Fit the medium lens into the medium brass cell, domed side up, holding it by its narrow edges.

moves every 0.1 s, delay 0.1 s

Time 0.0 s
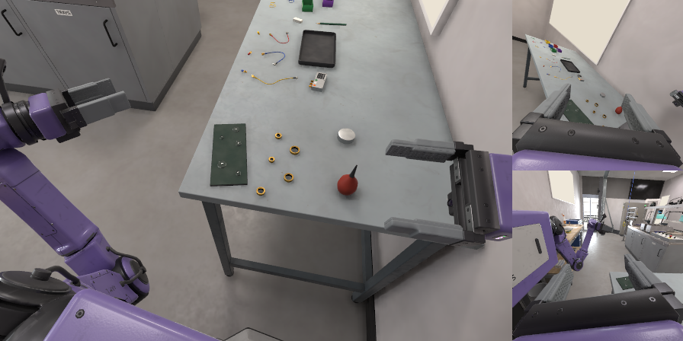C554 R541573298402507521519477596094e594510227 L438580352580507560559471425094e434640282

hold
L502500501499500502500
L506499502497499504500
L511499504494498508500
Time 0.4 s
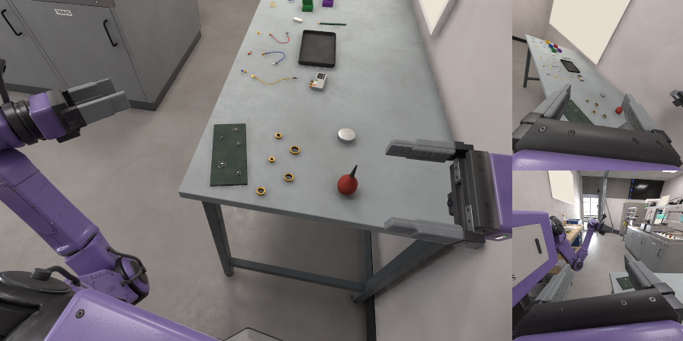C554 R541573298403507521519477596094e594510227 L438580353580507560559471425094e434640283

L516499506491498511500
L520498507489498515500
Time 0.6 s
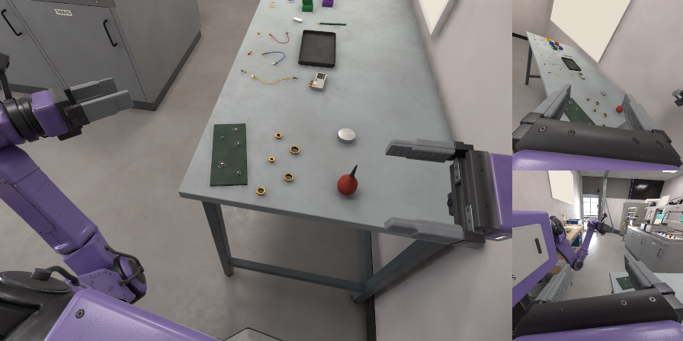C554 R541573298402507521519477596094e594510227 L439580353579512560561471426094e432640283

L522498508487497516500
L523498508486497517500
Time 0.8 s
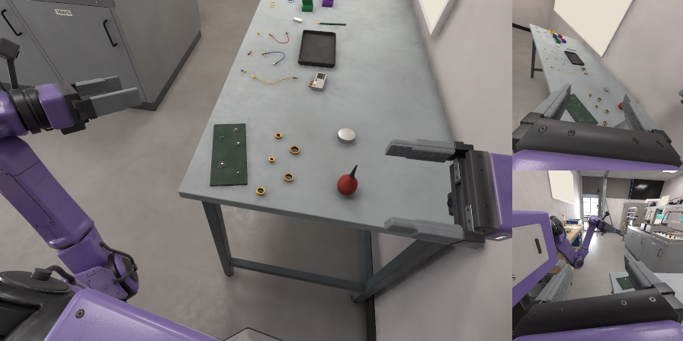C554 R541573298402507521519477596094e594510227 L442580354577522560564472429094e427638285

L523498509486496517500
L515499509489496518500e440465508
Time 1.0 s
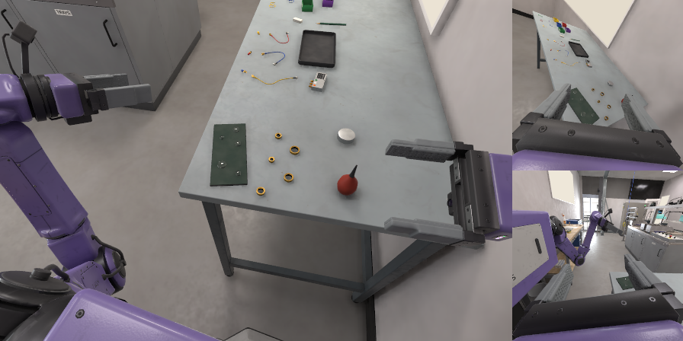C554 R541573298402507521519477596094e594510227 L447580356572538559569473433094e418633289

L511499508492496515500e410447486
L512499504493498510500e398430471
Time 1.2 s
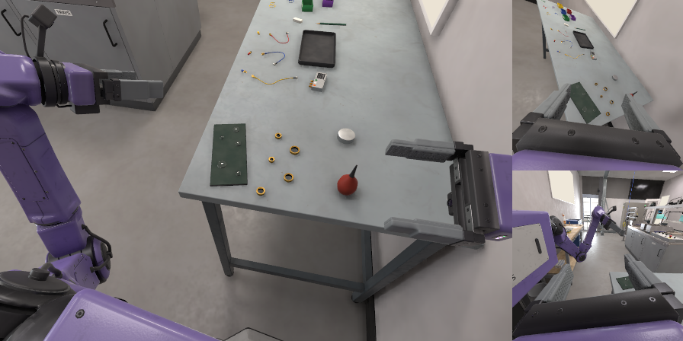C554 R541573298402507521519477596094e594510227 L450579358567547558573475436094e414630291

L515498501492499506500e416423475
L517498502492500506500e440416486
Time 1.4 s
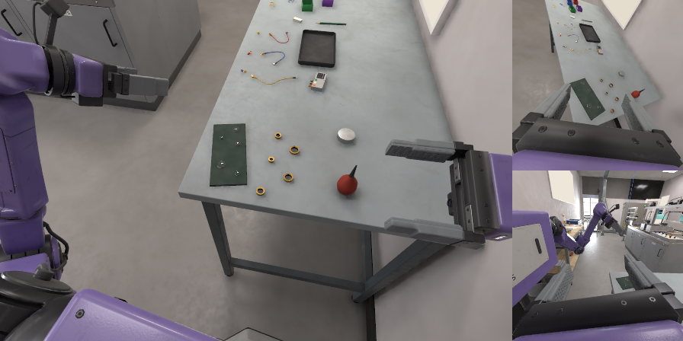C554 R541573298402507521519477596094e594510227 L451579359561555557576479439094e395619286

L520498505490499510500e455403495
L523499508488498514500e470386504
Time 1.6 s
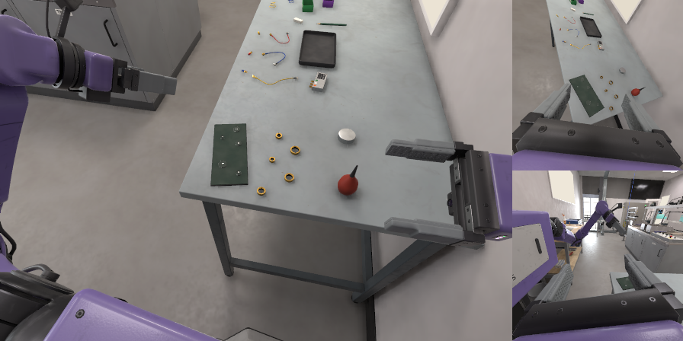C554 R541573298402507521519477595094e594510228 L455579360558561554577478440094e380597283

L525498508486497516500
L524498508486497517500e509385515
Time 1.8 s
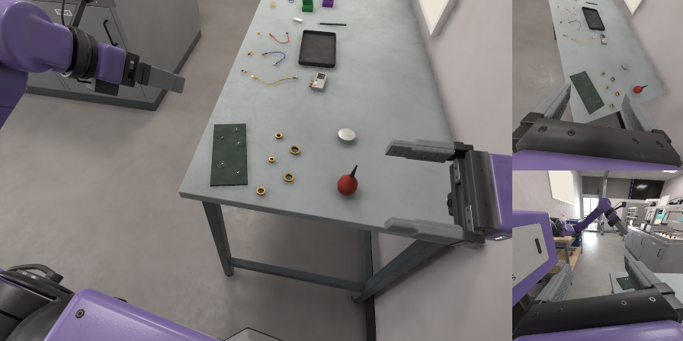C554 R541573298402507521519477596094e594510227 L459579361552570549580481443094e376576284

L524497508487497517500e525401519
L525498508487497517500e537420525
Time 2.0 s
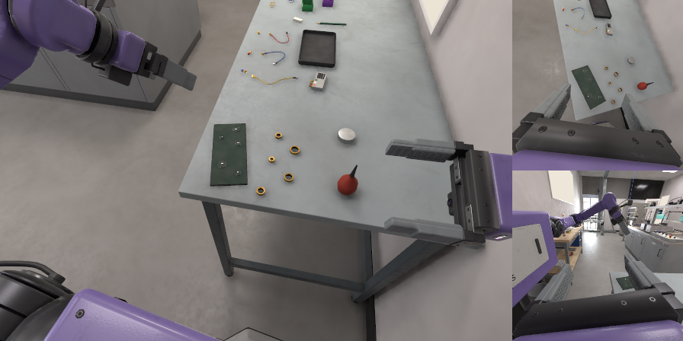C554 R541573298402507521519477596094e594510227 L461579362545577545582484446094e377565285

L526499509487497517500e544436529
L525499508487497516500e547451530
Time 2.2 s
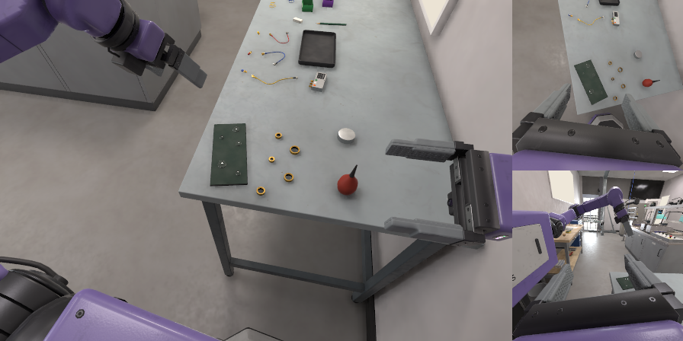C554 R541573298402507521519477595094e594510227 L465579363536585540585489448094e383550289

L521500507488498515500e544466528
L517499505490498512500e537479523
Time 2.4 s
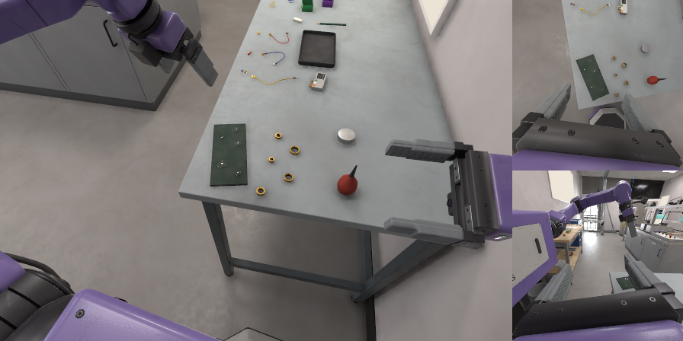C554 R541573298403507521519477596094e594510227 L470579365523592531587494452094e395538297

L512499503493499509500e527488518
L508499502496499505500e518494512
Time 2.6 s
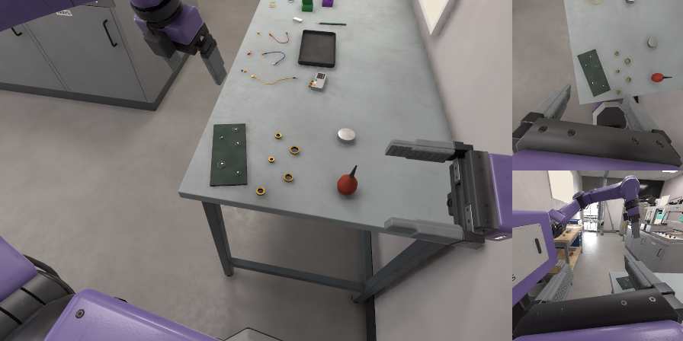C554 R541573298403507521519477596094e594510227 L473579366518595527588497452094e398536299

L505500501498500503500e510499508
L502500501e505502505
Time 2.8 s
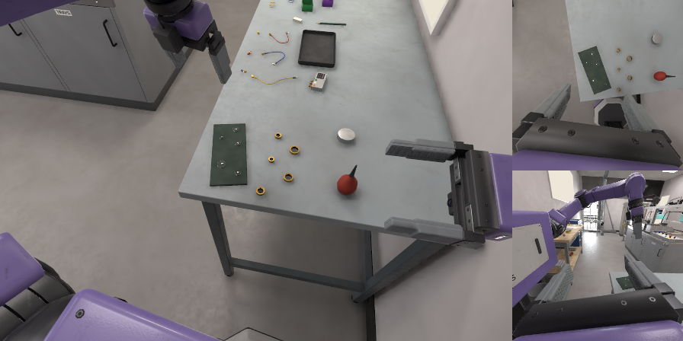C554 R541573298402507521519477596094e594510227 L474579366513596524588499453094e401535301

L501500500499500501500e502502503
hold
